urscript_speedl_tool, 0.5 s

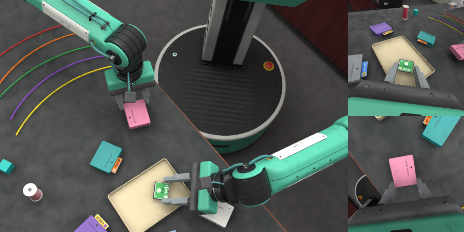R -52 915 459, 5 99 -15, -96 1 -28, 54. L 41 925 230, -82 57 7, 8 0 100, 42. Camera 949, 5 91 42, 100 -6 0

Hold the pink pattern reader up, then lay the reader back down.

speedl(in_tool([0.047, 0.005, -0.060, 0.13, 0.01, -0.83]), a=5) # right
rq_move(152) # right
speedl(in_tool([0.051, 0.005, -0.037, 0.00, 0.00, 0.00]), a=5) # left
rq_move(181) # left
